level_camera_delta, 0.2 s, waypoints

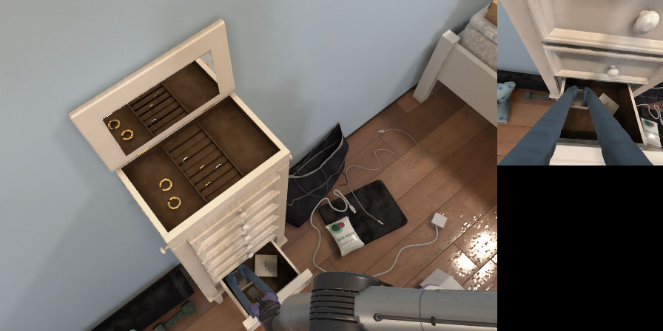R -113 1571 327, -35 79 50, 81 -1 59, 19. Camera 1912, -4 90 43, 100 5 0

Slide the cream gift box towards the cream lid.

R496500523499475501504
